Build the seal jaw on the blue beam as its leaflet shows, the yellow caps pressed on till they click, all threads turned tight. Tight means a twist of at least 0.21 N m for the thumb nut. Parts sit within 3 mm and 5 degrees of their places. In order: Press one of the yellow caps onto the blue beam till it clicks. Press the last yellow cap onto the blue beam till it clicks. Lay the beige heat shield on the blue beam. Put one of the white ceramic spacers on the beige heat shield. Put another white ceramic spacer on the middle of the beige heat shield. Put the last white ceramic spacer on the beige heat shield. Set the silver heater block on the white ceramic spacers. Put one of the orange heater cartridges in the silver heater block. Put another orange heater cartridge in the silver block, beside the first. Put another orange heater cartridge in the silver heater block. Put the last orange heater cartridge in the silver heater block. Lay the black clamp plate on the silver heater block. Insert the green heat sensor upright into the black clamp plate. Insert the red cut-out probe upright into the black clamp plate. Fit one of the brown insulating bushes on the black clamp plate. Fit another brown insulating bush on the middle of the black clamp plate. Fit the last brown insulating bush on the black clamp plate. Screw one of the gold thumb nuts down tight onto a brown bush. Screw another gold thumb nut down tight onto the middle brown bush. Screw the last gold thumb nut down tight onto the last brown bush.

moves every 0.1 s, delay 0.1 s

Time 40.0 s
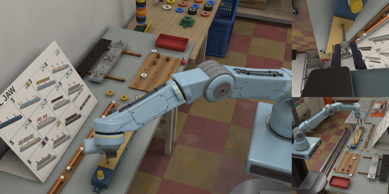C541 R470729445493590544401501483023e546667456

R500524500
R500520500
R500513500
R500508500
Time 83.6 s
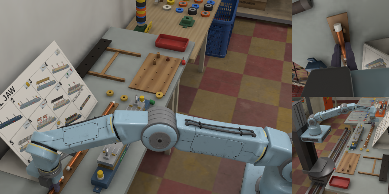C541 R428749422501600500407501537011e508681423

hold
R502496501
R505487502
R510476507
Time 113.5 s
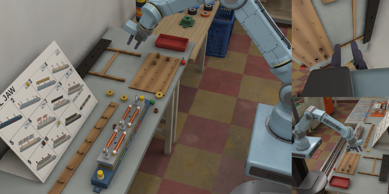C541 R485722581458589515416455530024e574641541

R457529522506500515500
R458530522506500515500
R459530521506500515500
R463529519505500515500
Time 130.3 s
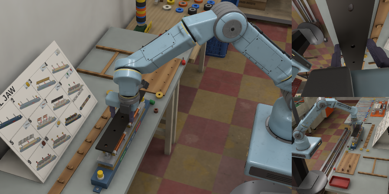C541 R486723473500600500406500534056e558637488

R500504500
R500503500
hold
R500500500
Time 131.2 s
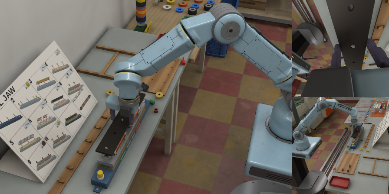C541 R486727473500600500406500534056e557638488

R500514500
R500509500
R500505500
hold
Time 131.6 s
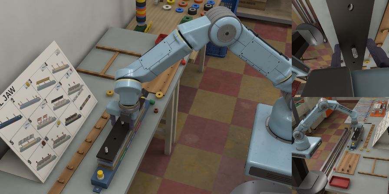C541 R485733473500600500406500534056e555641488

hold
R500502500500499499510
R500502500500499499508
hold
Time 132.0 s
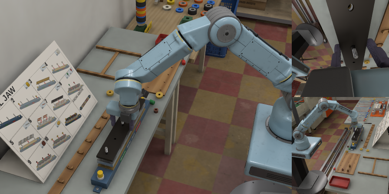C541 R486733473500600500406500534056e555641488

hold
R501499500
R501496500
R501490500
R501479500
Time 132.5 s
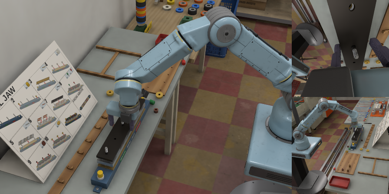C541 R486733473501600500406501533064e555641488

R501469500500501500500
R501464501500504501500
R502466503499507501500
R504476508498511501500
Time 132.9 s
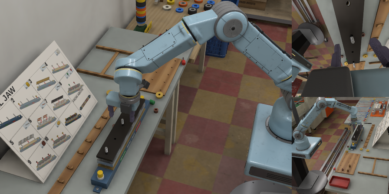C541 R486723473500600500406501535064e559636488

R505486512498516501460
R506495515498518501460
R507499516497519501460
R508500518497519502469
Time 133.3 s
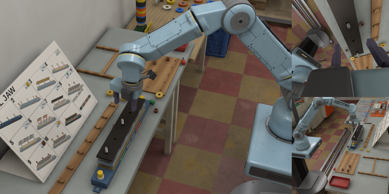C541 R488714478498600497417500555052e564631490

R508501519498519502500
R508502518498519502500
R508503519498519502500
R508503519499518502500
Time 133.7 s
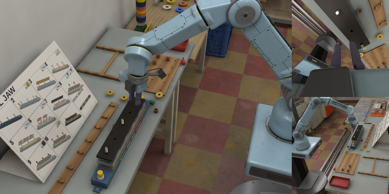C541 R492714486494600494436500577021e568628493

R508504519499518502500
R508505519499519503500
R509506520499519503500
R508507520499519503500
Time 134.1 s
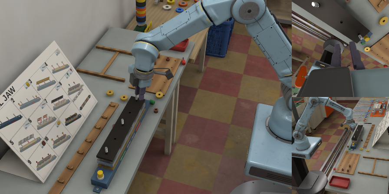C541 R495716493490599495457500590021e572625495

R508507520500519503500
R508508519500519503500
R509510519500519503500
R508511520500519503500
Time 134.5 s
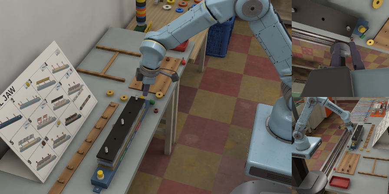C541 R499719503483599498489500599021e575623495

R508512520500518503500e499500496
R508514519500518503500
R508516519501519502500
R508519519501519502500
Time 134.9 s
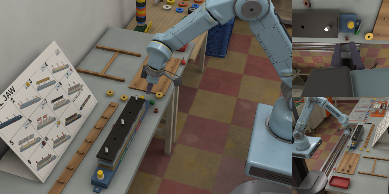C541 R502724511479598503514500599021e575623494

R508523518501518503500
R507527516501517503500
R505529512502516502500
R503526508502512501500
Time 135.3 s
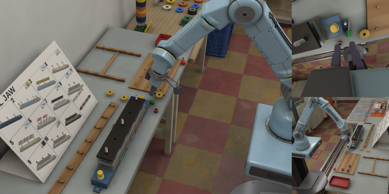C541 R505735520477597511544500590021e570626493

R503521504501507501500
R501511502500503501500
R500503500
R500500500
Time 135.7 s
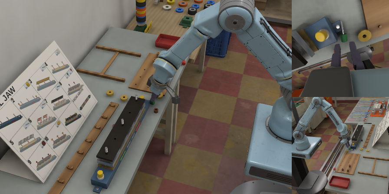C541 R506744522477596515555500583021e565631492

hold
R500501500
R500504500501501501500
R500507500
R500510500501501501500
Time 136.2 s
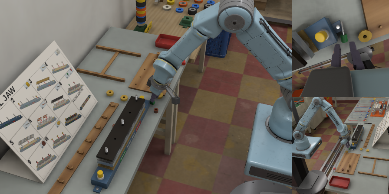C541 R506744522477596516556500583021e564631492

R500512500501501502500
R500511500
R500508500
R500505501
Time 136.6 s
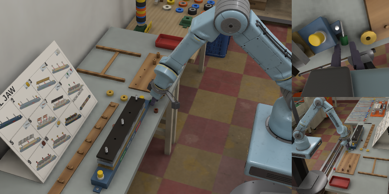C541 R506748522475595517556500583021e562633492

R501503501
hold
hold
R500500499500500500488
